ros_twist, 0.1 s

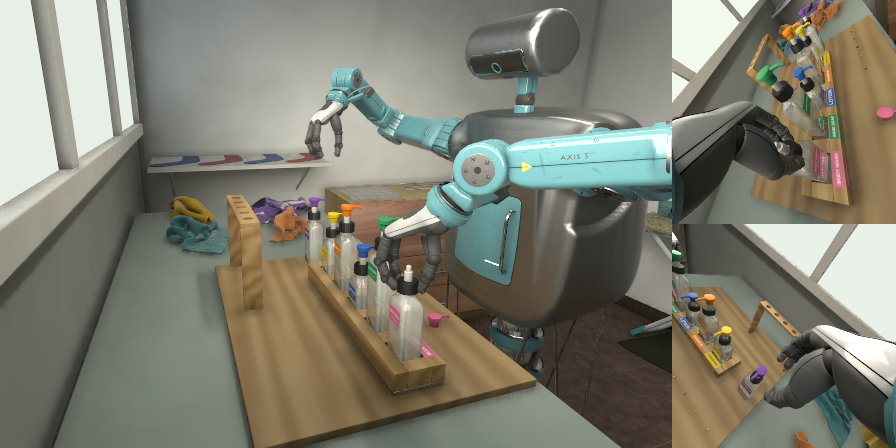R 391 -342 312, -6 19 -98, 95 32 0, 44, tips 15 17 124, 24 77 125, 6 76 126. L 437 203 174, 0 0 -100, -58 82 0, 24, tips 21 -26 124, 24 -65 125, 6 -65 125. Base. Camera 749 745 447, -32 -90 -28, -94 33 2

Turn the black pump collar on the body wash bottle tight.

right_twist: {linear: {x: 0.000, y: 0.000, z: 0.000}, angular: {x: 0.00, y: 0.00, z: 0.00}}
right_gripper: {position: 0.044}
right_thumb: {thumb_x: 0.000, thumb_y: 0.000, thumb_z: 0.000}
right_index: {index_x: 0.000, index_y: 0.000, index_z: 0.000}
right_middle: {middle_x: 0.000, middle_y: 0.000, middle_z: 0.000}
left_twist: {linear: {x: 0.000, y: 0.000, z: 0.000}, angular: {x: 0.00, y: 0.01, z: -0.56}}
left_gripper: {position: 0.009}
left_thumb: {thumb_x: -0.019, thumb_y: 0.000, thumb_z: 0.000}
left_index: {index_x: 0.000, index_y: 0.000, index_z: 0.000}
left_middle: {middle_x: 0.000, middle_y: 0.000, middle_z: 0.000}
cmd_vel: {linear: {x: 0.000, y: 0.000}, angular: {z: 0.00}}
